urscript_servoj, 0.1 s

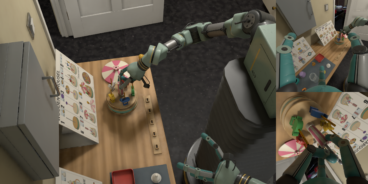R joints 29 41 -34 103 50 -82 62, 597 -300 162, 65 1 -76, 76 -3 65, 32, tips 0 29 102, 20 7 150, -20 8 150. L joints 10 40 27 138 -118 89 -105, 424 250 451, 67 -70 -25, -61 -71 34, 142, tips 0 82 147, 71 -41 147, -71 -41 147. Torso joints 454. Base. Camera 649 609 1406, -8 -56 -82, -99 17 -2
servoj([0.5046, 0.7091, -0.5960, 1.7960, 0.8685, -1.4283, 1.0801]) # right
rq_move(197) # right
set_thumb([0.000, 0.029, 0.102]) # right
set_index([0.020, 0.007, 0.150]) # right
set_middle([-0.020, 0.008, 0.150]) # right
servoj([0.1796, 0.7055, 0.4682, 2.4067, -2.0608, 1.5453, -1.8259]) # left
rq_move(0) # left
set_thumb([0.000, 0.082, 0.147]) # left
set_index([0.071, -0.041, 0.147]) # left
set_middle([-0.071, -0.041, 0.147]) # left
set_torso([0.454])
set_base([0.000, 0.000, 0.0000])

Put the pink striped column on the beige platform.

servoj([0.5043, 0.7082, -0.5965, 1.7940, 0.8665, -1.4262, 1.0787]) # right
rq_move(224) # right
set_index([0.019, 0.009, 0.148]) # right
set_middle([-0.019, 0.010, 0.148]) # right
set_base([0.000, 0.000, 0.0001])
